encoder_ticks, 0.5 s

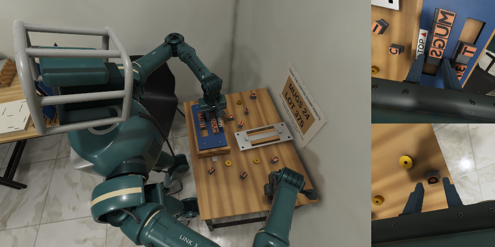R joints 104 44 -124 93 -80 66 61, 491 -251 52, 0 0 -100, -29 -96 0, 37. L joints 83 42 -88 119 84 -90 -18, 378 133 96, 0 0 -100, -100 9 0, 34. Torso joints 378. Base. Camera 246 -364 856, 0 55 -84, 97 -22 -14
3232,2545,641,3109,1136,2797,2744,37,2998,2525,1042,3406,3008,1025,1844,34,378,0,0,2048

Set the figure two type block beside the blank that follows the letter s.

3233,2545,641,3109,1137,2798,2744,37,3013,2375,1060,3394,3029,993,2118,38,377,0,0,2048
